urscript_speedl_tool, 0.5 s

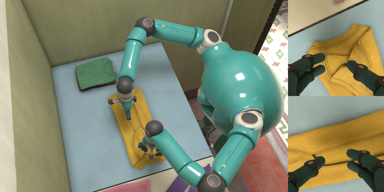R -99 1241 713, -1 100 1, -16 -2 99, 37, tips 0 -28 145, 12 26 147, -12 27 146. L 16 1260 522, -4 100 3, -99 -4 16, 37, tips 0 27 145, 12 -26 147, -12 -26 147. Base. Camera 1340, -1 84 55, 100 2 0

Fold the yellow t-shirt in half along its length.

speedl(in_tool([0.008, -0.188, 0.006, 0.01, 0.00, 0.03]), a=5) # right
rq_move(180) # right
set_thumb([0.000, 0.000, 0.000]) # right
set_index([0.000, 0.000, 0.000]) # right
set_middle([0.000, 0.000, 0.000]) # right
speedl(in_tool([-0.027, -0.054, 0.002, -0.04, 0.06, 0.71]), a=5) # left
rq_move(179) # left
set_thumb([0.000, 0.000, 0.000]) # left
set_index([0.000, 0.000, 0.000]) # left
set_middle([0.000, 0.000, 0.000]) # left
set_base([0.000, 0.000, 0.000])
